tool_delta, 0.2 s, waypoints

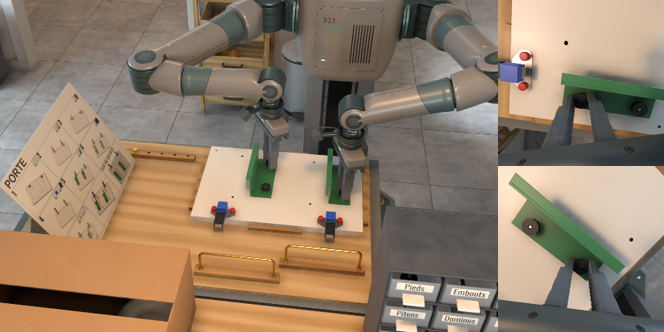R 52 1085 1304, 0 100 0, -39 0 92, 25. L 245 1085 1176, 0 100 0, -17 0 99, 23. Base. Camera 1935, -1 65 76, 100 1 0

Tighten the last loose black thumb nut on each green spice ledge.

R500500500500500500476 L500500501500500500477 B500500500
